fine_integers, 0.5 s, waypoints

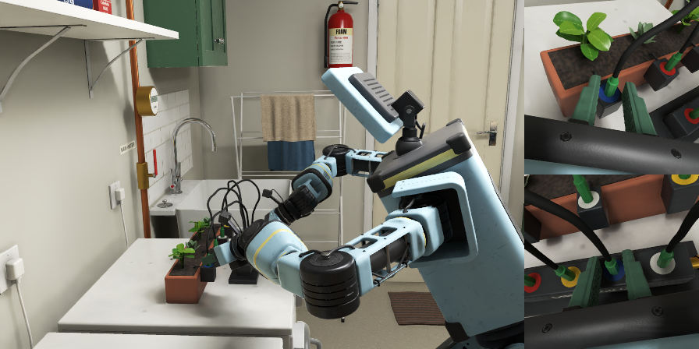R 586 0 919, 75 25 -61, 30 -95 -2, 26. L 594 255 958, 82 -33 -46, -37 -93 1, 27. Base. Camera 44 1334 1447, 34 -91 -22, -94 -34 -2
58624,-1,91896,-26622,-3926,-13024,2594,59425,25464,95802,24810,-4658,15008,2667,0,0,0

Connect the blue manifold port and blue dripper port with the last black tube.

57605,-276,92864,-26638,-3917,-13028,2680,58435,25959,96787,24895,-4589,14918,2683,1,9,-1
